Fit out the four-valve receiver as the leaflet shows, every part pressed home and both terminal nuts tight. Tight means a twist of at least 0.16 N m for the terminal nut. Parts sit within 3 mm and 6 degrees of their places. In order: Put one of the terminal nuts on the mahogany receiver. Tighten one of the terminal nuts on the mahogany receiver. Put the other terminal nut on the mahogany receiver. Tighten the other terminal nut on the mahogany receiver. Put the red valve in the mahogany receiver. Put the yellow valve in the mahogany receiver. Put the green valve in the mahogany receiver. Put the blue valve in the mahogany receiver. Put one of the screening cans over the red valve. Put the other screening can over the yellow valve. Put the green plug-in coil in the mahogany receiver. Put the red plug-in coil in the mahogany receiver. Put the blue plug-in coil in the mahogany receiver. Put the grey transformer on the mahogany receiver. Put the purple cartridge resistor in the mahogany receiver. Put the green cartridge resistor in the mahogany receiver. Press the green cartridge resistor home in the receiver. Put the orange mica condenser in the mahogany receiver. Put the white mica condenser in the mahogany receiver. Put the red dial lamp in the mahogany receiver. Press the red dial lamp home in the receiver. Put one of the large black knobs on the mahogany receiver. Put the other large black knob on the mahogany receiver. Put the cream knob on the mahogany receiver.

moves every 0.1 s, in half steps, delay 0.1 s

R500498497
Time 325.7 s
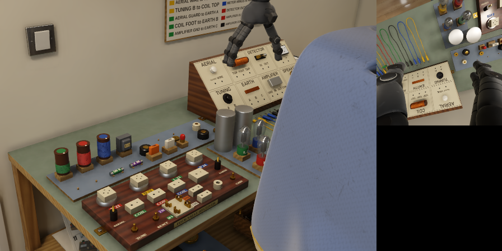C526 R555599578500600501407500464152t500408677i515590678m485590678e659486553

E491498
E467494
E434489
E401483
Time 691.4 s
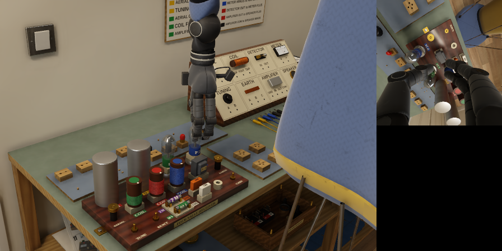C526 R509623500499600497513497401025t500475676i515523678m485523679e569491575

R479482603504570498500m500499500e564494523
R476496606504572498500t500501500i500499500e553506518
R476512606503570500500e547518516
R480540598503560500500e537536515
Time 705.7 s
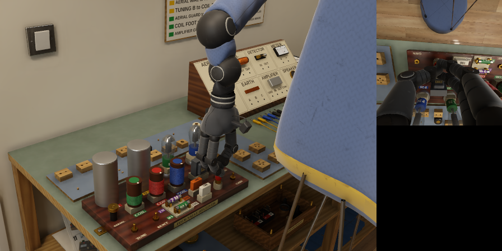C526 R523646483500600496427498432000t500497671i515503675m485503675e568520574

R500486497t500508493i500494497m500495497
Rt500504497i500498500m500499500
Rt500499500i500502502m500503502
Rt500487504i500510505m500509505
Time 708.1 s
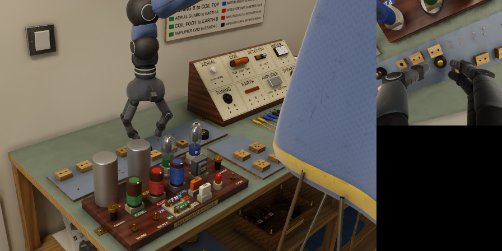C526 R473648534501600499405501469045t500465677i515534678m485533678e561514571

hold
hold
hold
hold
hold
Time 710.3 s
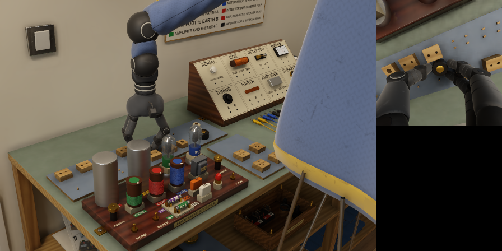C526 R472659533500600500405500469031t500472677i515526679m485525679e560522570

Rt500534483i500474489m500474488
Rt500536481i500470487m500470487
Rt500536482i500470487
R500494497i500469487
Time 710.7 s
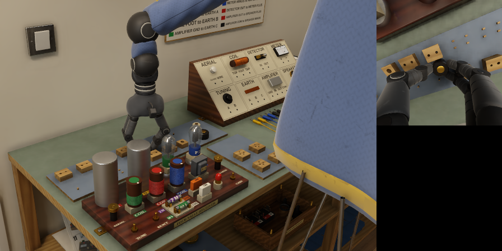C526 R472659534500600500405500469026t500476675i515526678m485524678e560522570

R500488497
R500484497
R500482497
R501480496
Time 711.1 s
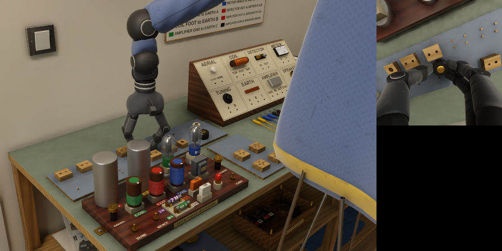C526 R472657534500600500405500469026t500476675i515526678m485524678e560521570

R501480496
R500480497
R500482497
R500488497
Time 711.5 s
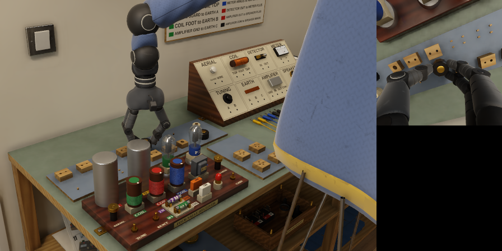C526 R472654533500600500405500469026t500476675i515526678m485524678e560519571

hold
hold
R500476484
R500454466500498500500
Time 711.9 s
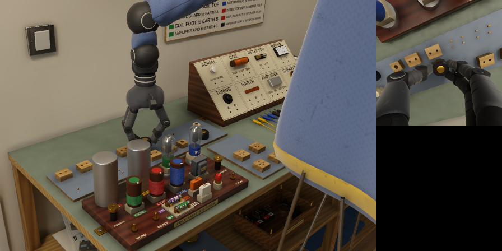C526 R472653533501600500405501469026t500476675i515526678m485524678e561519571

R501432443500494500500e487462497
R503422424500492500500e484458494
R502412410500490500500e476454491
R502410405500488500500e468452486
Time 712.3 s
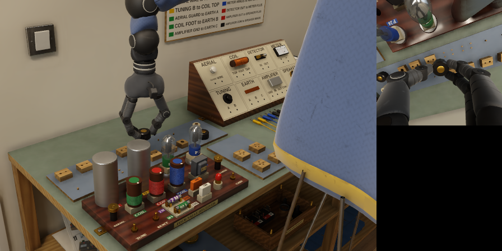C526 R472637520499600500406499465026t500476675i515526678m485524678e559511571

R503412400498488499500e466452482
R501412399498486499500e460442477
R503442388498484499500e441436461
R502466376498482499500e431450452
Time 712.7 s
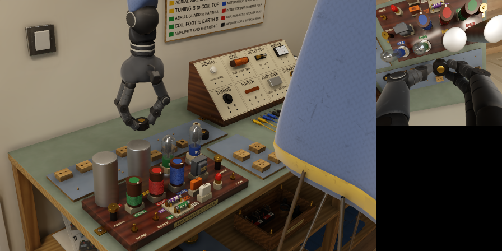C526 R473620499498600500410498456026t500476675i515526678m485524678e551500566

R503490369498480499500e429488448
R504504368498480499500e429514445
R505520373498480499500e430528446
R505536376497482500500e430540441
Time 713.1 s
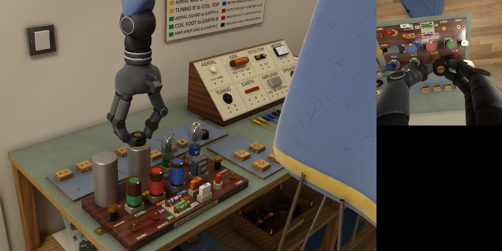C526 R473618471499600499418499443026t500476675i515526678m485524678e535494555

R504558383497486500500e432554438
R503574393498488499500
R502582413499490502500t500534483m500470487
R503588432499492502500
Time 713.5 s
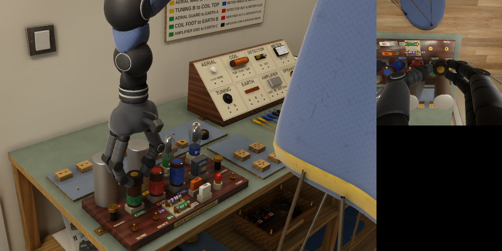C526 R473632448500600498424499435026t500476675i515526678m485524678e519504540

R503574459e480562470
R502554478e492540485
R502526491
R501506496
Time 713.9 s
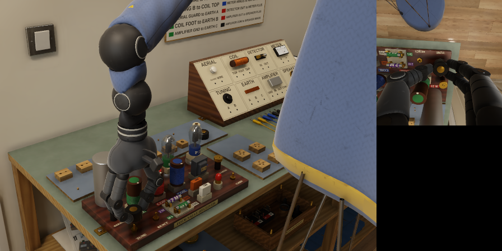C526 R474647440500600498426498433026t500475675i515526678m485524678e513517532

hold
R501498498
hold
hold
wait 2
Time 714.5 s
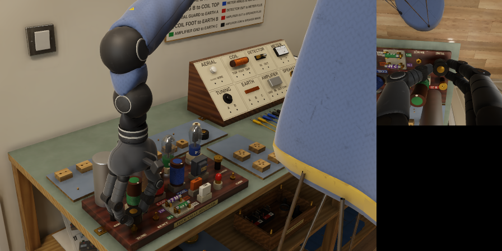C526 R474647440499600497426498433026t500475675i515526678m485524678e513518532

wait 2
R501502498
R503504497
R503506497
R501506498
R501506498
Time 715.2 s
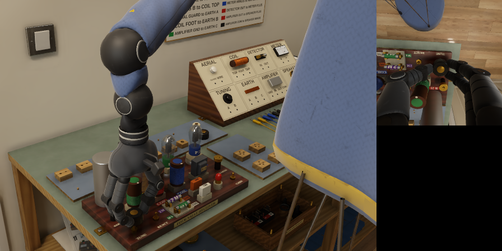C526 R474648440499600497426498433026t500475675i515526678m485524678e513519532

R500506497
R500508497
R500508497
R500508497
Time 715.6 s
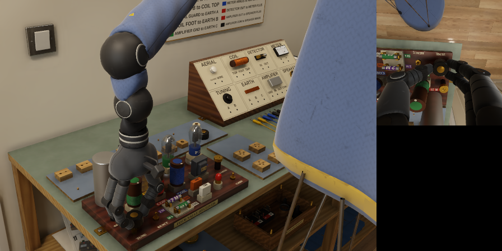C526 R474650440499600497426498433026t500475675i515526678m485524678e513520532

R500506497t500534484i500468486
R501506498
R501506498
hold
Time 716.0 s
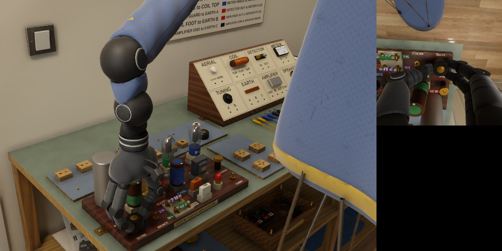C526 R474652440499600497426498433026t500475675i515526678m485524678e513522532

hold
hold
R500500497
R500504497
R501508498
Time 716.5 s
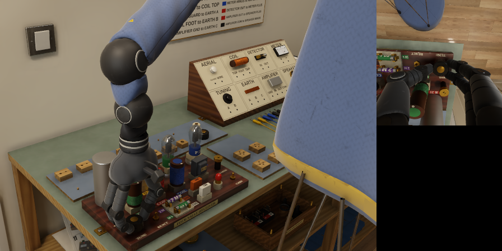C526 R474653440499600497426498433026t500475675i515526678m485524678e513522532

R501510498
R501514498
R501518498
R501522498t500536482i500470488m500471488
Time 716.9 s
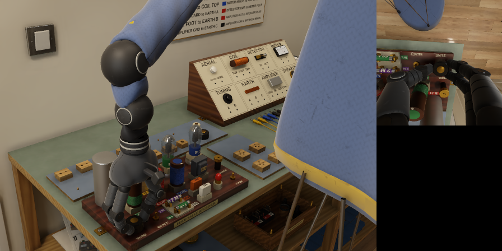C526 R474654440499600497426497433026t500475675i515525677m485523677e513523532

R500526500
R500498497
hold
R500502497
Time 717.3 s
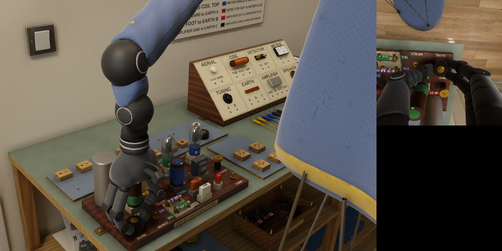C526 R474654440499600497426497433026t500475675i515525678m485523677e513523532

R500500497500500500500
hold
hold
R501498498
R501496498
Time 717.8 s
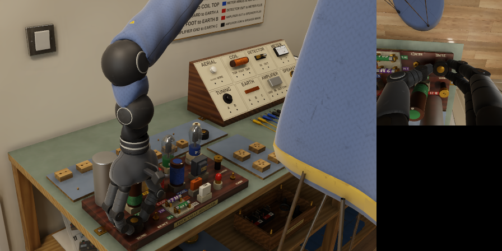C526 R474654440499600497426497433026t500475675i515526678m485523677e514524532

Rt500533484i500471489m500473489
Rt500530486i500474490m500475490
Rt500527489i500477492m500478492
Rt500529487i500475491m500477491
Rt500524490i500480493m500481493
R501500498t500508497i500493498m500493498
Rt500499500i500501500m500501500
Rt500498500i500502500m500502500
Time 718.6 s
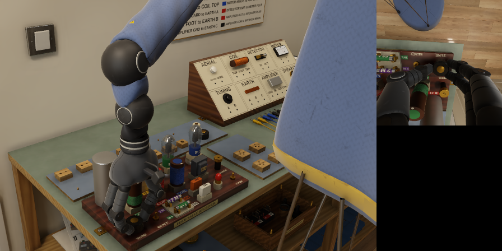C526 R474654440499600497426497433027t500475675i515526678m485524677e514524532

Rt500497500i500503500m500503500
hold
R500500497
R500500497i500501500m500501500
